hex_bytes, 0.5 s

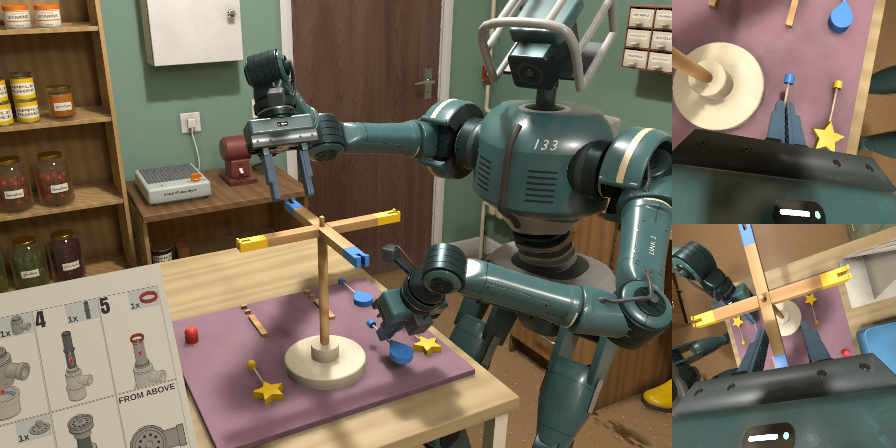R -76 327 983, 20 86 -46, -93 1 -37, 46. L 78 581 962, -37 80 47, 86 12 49, 2. Base. Camera 639, -1 36 93, 100 1 0

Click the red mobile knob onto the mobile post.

4BDC3F8F65D9863BC295677E73D5CBB47AB5734FFF800800800
